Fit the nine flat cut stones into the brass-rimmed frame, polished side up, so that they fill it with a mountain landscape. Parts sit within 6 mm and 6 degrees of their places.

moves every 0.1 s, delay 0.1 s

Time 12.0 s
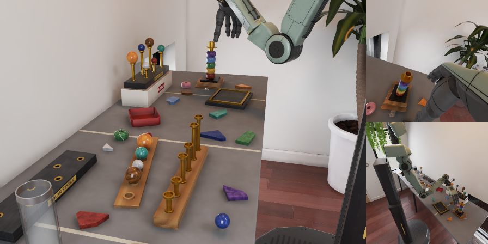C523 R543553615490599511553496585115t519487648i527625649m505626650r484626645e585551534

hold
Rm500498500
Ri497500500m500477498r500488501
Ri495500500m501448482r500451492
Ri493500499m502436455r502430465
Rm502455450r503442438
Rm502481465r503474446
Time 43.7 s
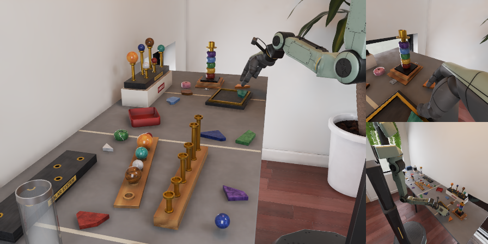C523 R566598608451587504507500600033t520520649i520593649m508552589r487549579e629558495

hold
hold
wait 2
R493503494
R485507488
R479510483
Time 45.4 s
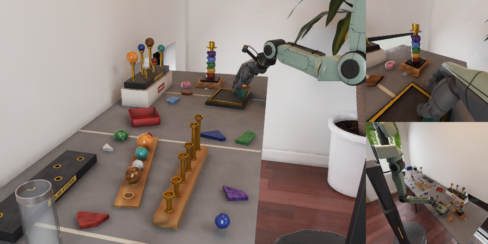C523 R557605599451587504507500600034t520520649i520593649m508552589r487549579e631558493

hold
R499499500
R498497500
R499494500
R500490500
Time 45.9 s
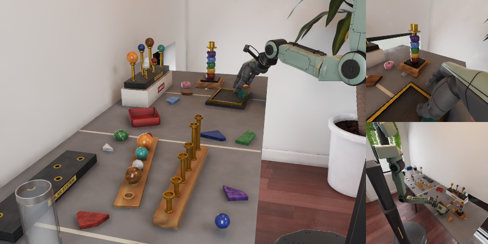C523 R558605599451587504507500600034t520520649i520593649m508552589r487549579e631558492

R500487500
R500486500
R499491500
hold
R500500500
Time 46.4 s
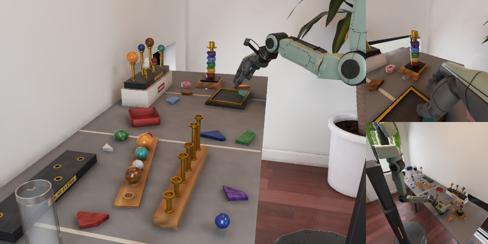C523 R557599599451587504507500600034t520520649i520593649m508552589r487549579e631558493

hold
hold
hold
R500491501500499500500
R501481504500498500500
R505477514500494500500
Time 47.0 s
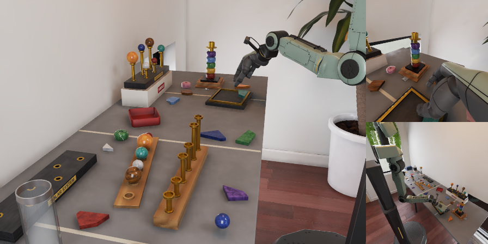C523 R558596600451587503506500600034t520520649i520593649m508552589r487549579e631558493

R509477524500488500500
R512477533500484500500
R513477539500482500500
R513478538500482501500
R512481532500484500500
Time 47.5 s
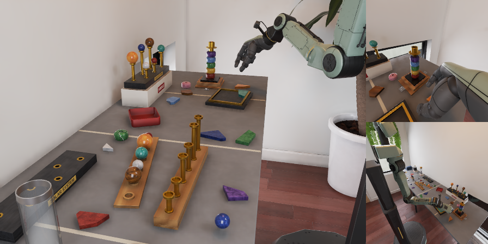C523 R563583615451587490480500598034t520520649i520593649m508552589r487549579e624557509

R510484526501487500500
R508487521501490500500
R506490516500493500500
R504493511500495500500
R502497506
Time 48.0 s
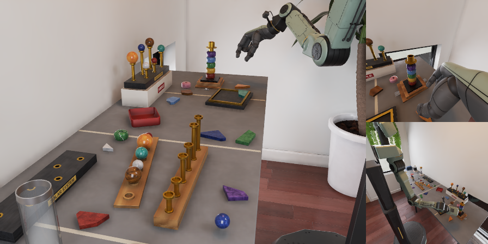C523 R568576627454586481460499592034t520520649i520593649m508552589r487549579e623552529

hold
R500500499500500500500
hold
hold
hold
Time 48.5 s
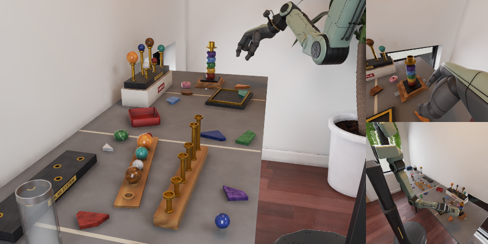C523 R568575628454587480458499591034t520520649i520593649m508552589r487549579e623552532

R500502500
R500507500e500507500
R500514500e500515500
R500520500e500520500
R500525500e500521499
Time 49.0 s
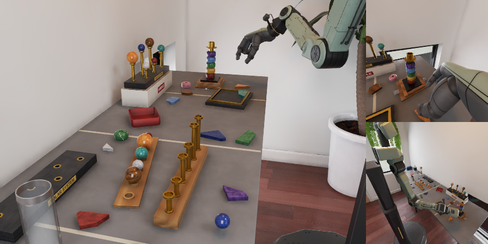C523 R568580628454587480459499591034t520520649i520593649m508552589r487549579e623555532

R500525500e500521499
R500521499e500521499
R500519499e500520500
R500519500e500520500
R500519500e500520500
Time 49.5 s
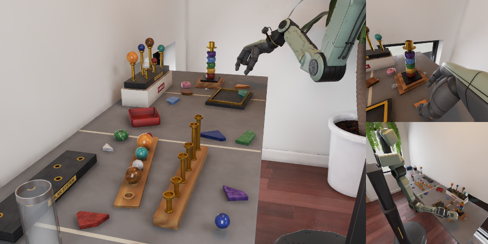C523 R568593628454587480459499591034t520520649i520593649m508552589r487549579e623567531

R500520500e500520500
R500520500e500520500
R500517500e500520501
R500511500e500517502
Re500509501
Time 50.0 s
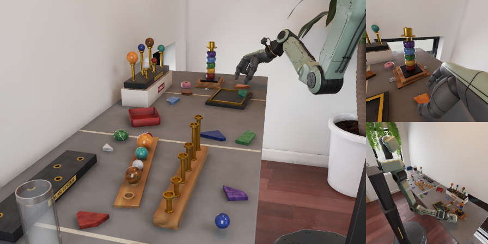C523 R568603628454587480459499591034t520520649i520593649m508552589r487549579e623578531

hold
hold
hold
R500502500
R500508499
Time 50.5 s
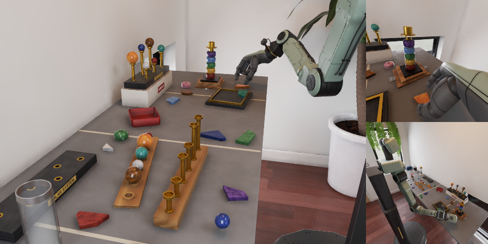C523 R568604628454587480459499591034t520520649i520593649m508552589r487549579e623580532

R500514499
R500514499
R500510500
R500505500
hold
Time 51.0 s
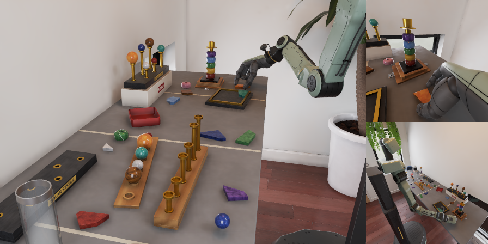C523 R568609628454586480459499591034t520519649i520593649m508552589r487549579e623580530

hold
Rt498500500
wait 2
Rt499503500i500497501
Rt499506500i500494501
Rt499510500i500491501
Rt499503499i500498499
Rt499506499i501495499m500500499r500500499
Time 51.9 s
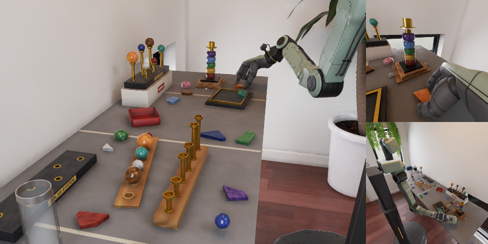C523 R568609628454586480459499591028t521523649i520588651m508552589r487549579e623580530

Rt499509498i501492498m500500496r500500496
Rt499510498i501491498
Rt499511498i501491498m500500496r500500496
Ri501492499m500500496r500500497
Rm500500496r500500497
